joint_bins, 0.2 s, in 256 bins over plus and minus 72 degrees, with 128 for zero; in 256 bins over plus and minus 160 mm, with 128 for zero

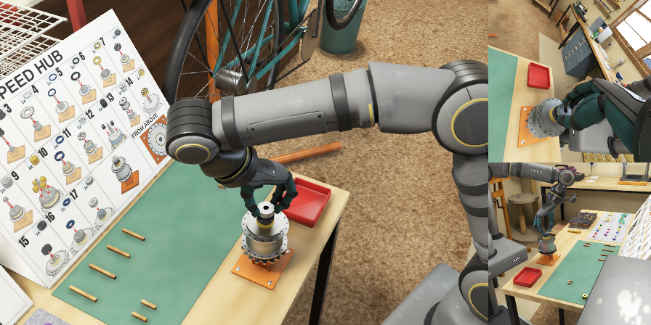R joints -4 22 39 88 -28 109 158, 375 139 135, 0 0 -100, -39 -92 0, 19, tips 12 23 104, 20 55 105, 6 55 105. Torso joints 440. Camera 14 538 722, 53 -51 -68, -69 -72 1

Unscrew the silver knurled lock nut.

128 127 129 129 127 127 126 11 128 127 129 128 127 128 128 128 128 128
